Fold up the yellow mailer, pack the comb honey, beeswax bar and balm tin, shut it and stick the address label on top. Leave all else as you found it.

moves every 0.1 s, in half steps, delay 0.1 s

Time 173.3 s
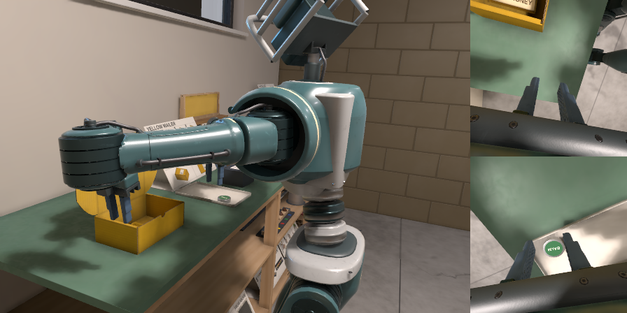C514 R487613586500600500421501561045e559555600 L434598462508598516590500457030e450538380

R552534559500464500500
R533520538500476500500
hold
hold
R499500499
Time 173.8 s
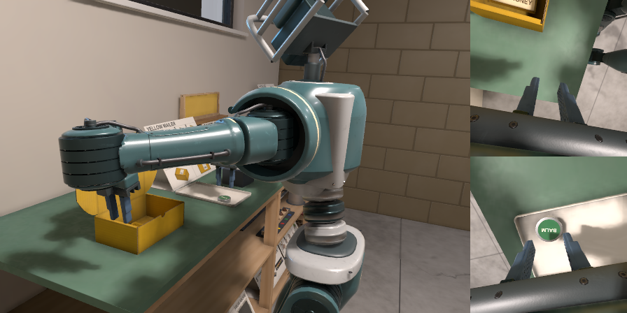C514 R496619596500600500410500543045e570552600 L434598462508598516590500457030e450538380

R500504500500500500527
R500518500
R500532500
R501540501
R500544503
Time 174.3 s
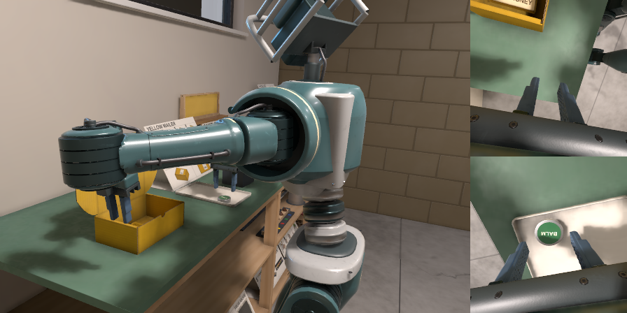C514 R496624596500600500410500543072e569554600 L434598462508598516590500457030e450538380

R501548501
R500546500
R500530500
hold
hold
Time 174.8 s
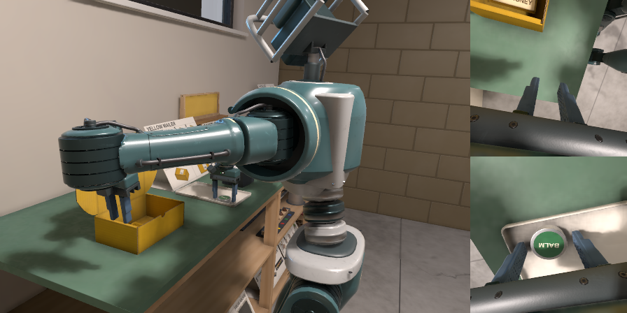C514 R496633597500600500410500543072e568557599 L434598462508598516590500457030e450538380

hold
R500500500500500500460
R500500500500500500460
R500500500500500500460
R500500500500500500460
R500500500500500500490
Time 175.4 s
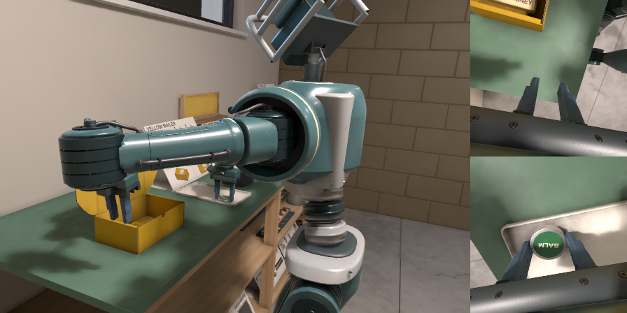C514 R496633597500600500410500543052e568557599 L434598462508598516590500457030e450538380

R500500500500500500490
R500500500500500500490
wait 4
R500462500
R494424495
R476410476
R457424452e462494503
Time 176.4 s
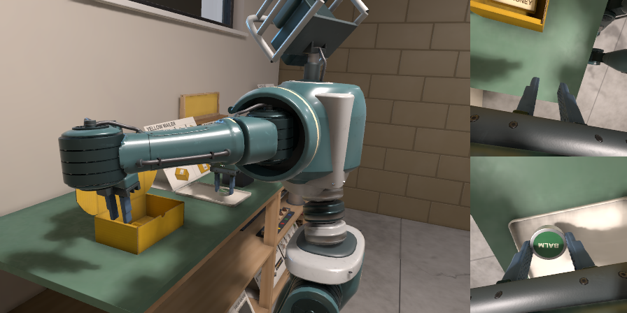C514 R495623596500600500410500543051e569555600 L434598462508598516590500457030e450538380

R436438433e435504500
R427450425
R423464418
R423474416
R421482414
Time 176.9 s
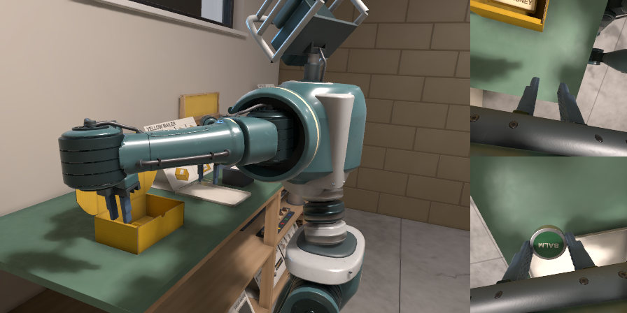C514 R478610577500600500410501543051e553556599 L434598462508598516590500457030e450538380

R421488414
R418494414501500501500
R420496413
R420498413e407502445
R421500414e411498437
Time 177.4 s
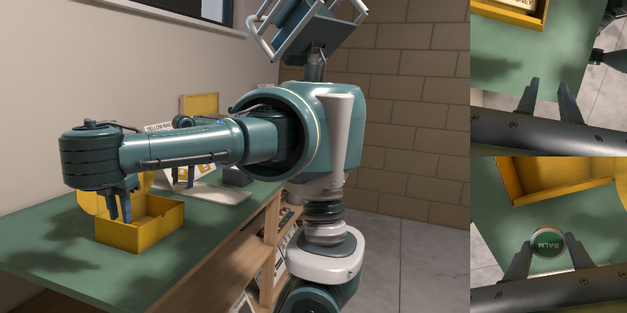C514 R458607555501600500410501543051e527561588 L434598462508598516590500457030e450538380

R421506417e416498431
R427518422
R450550446
R475582471
R493598493
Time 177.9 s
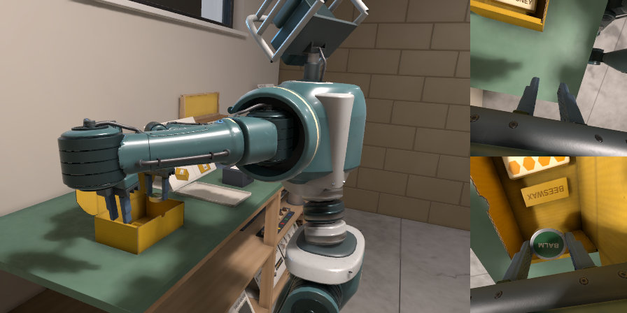C514 R441614536501600500410501543051e507562571 L434599461508598516590500457030e450538380

R499592501
R501572501
R501550501
R501526501
R500510500
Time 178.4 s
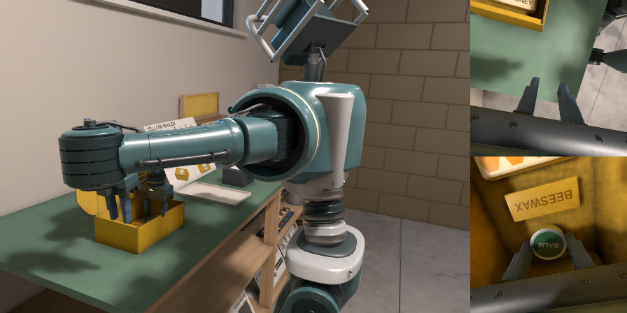C514 R440633536500600499410501543051e508571566 L434598462508598516590500457030e450538380

hold
hold
R500500500500500500512
R500492500
R500458500
R499420501
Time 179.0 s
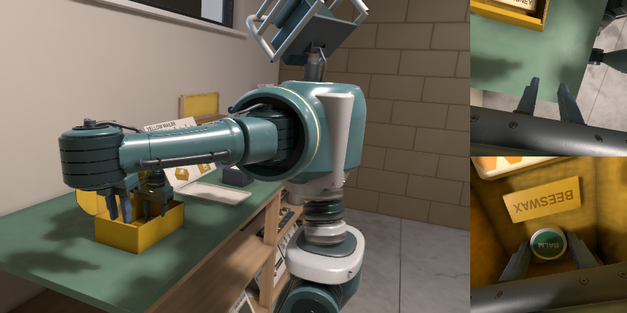C514 R440633536500600499410501543061e508570566 L434598462508598516590500457030e450538380

R499398501
R500394500500504500500e490450520
R499402499500516503500e491456516
R497414497499528504500
R497434494497536506500
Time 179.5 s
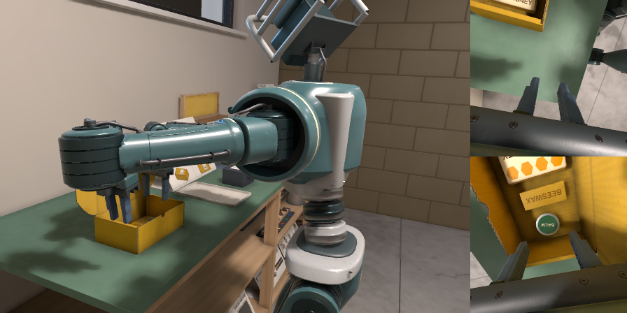C514 R440609536499600500412499547063e507561571 L434598462508598516590500457030e450538380

R495448493496538507500
R497458494497538506500
R496458496499538507500
R495458493499538507500
R495458493498540509500
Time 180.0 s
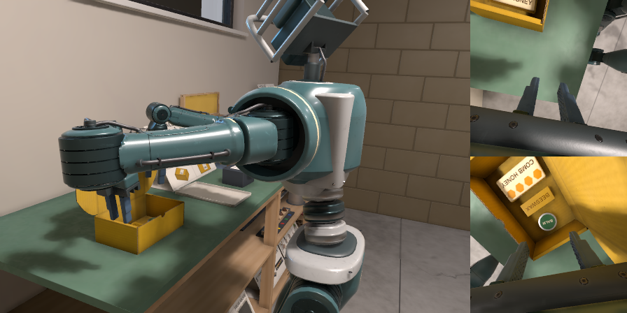C514 R439595535493600499432496574063e506557572 L434598462508598516590500457030e450538380

R497458494496538507500
R497458497496538507500e496472507
R496458496497538506500e495460509
R496458496499540507500e495464506
R497458494497538506500e496466504
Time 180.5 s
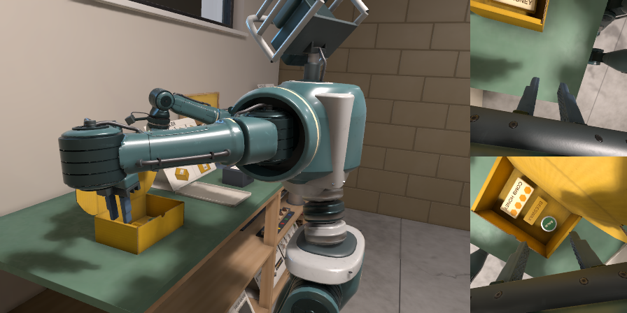C514 R438583533486599500466495594063e505550573 L434598462508598516590500457030e450538380

R496456496496538507500e496464504 L502502507
R493454499497538506500e494462500 L509510535e482500532
R487454502499538504500e491456498 L516520569e470504559
R482450505497540503500e487454491 L519522588e465510577
R478446507496540502500e485448484 L521524590e468512579
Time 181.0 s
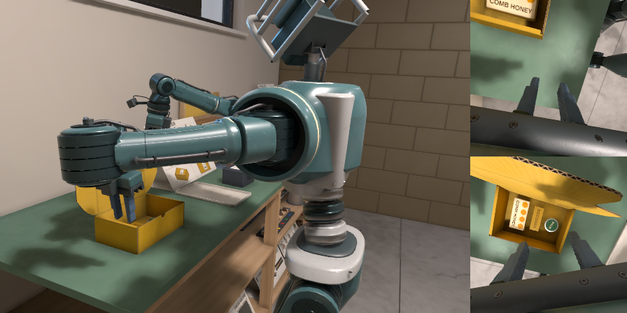C514 R436571533482598504500496600063e503539573 L437601471508598516590500457030e444539391

R473442505494538500500e484442479 L522524588
R471440508496538499500 L522526585
R465440511496540499500 L519530580503500500500
R461446513497538500500 L516538569
R449468521499526501500 L510546545
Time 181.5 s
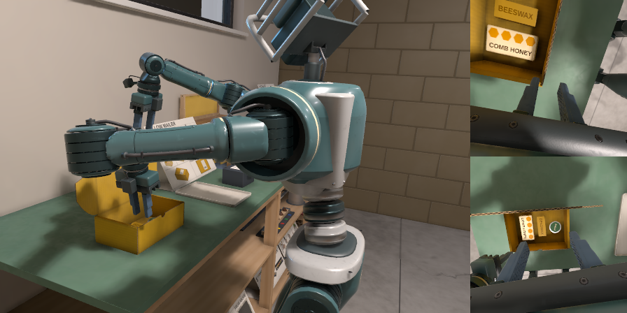C514 R428556535485599506535500594063e498527565 L442608493508598517590500457030e440544411

R440494527500512500500 L505552521
R457516520 L502556507
R482526508 L500554500
R499530501 L500534500
R501528501
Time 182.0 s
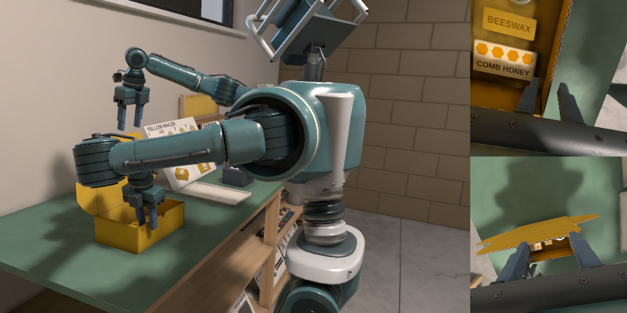C514 R419556539487599506543500590063e494525558 L443620497508598517590500457030e440550415

L500500500
R500506500
hold
hold
R505508494 L499500501500500500470
R516510488 L500500503
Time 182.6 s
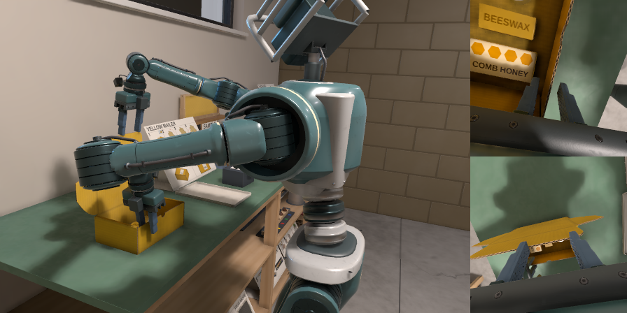C514 R419559539485599506543501590063e495528560 L443622497508598517590500457030e440551415

R537512477e518510530
R554514471501500501500 Le497490503
R547514472505498507500
R532516480506498511500
R519518488506500511500
